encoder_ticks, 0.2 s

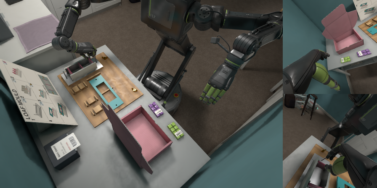R joints 88 35 -102 64 124 -109 -135, 447 -246 112, -11 1 -99, -97 24 11, 20, tips 15 30 125, 24 63 126, 7 66 125, -10 42 59, -22 41 53. L joints 59 112 -44 123 97 -62 18, 345 441 289, 0 0 -100, -100 0 0, 96, tips 15 12 123, 21 -106 124, 4 -106 125, -13 -107 122, -28 -104 102. Torso joints 415. Base. Camera 874 468 942, -43 -31 -85, -63 78 3
3048,2441,884,2780,3454,807,514,20,15,30,125,24,63,126,7,66,125,-10,42,59,-22,41,53,2722,3322,1544,3443,3157,1338,2257,96,15,12,123,21,-106,124,4,-106,125,-13,-107,122,-28,-104,102,415,0,0,2048

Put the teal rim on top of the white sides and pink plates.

3060,2449,900,2787,3468,804,548,64,15,7,125,24,86,126,6,88,125,-10,43,62,-21,39,56,2722,3321,1544,3443,3157,1337,2258,96,15,12,123,21,-106,124,4,-106,125,-13,-107,122,-28,-104,102,415,0,0,2048
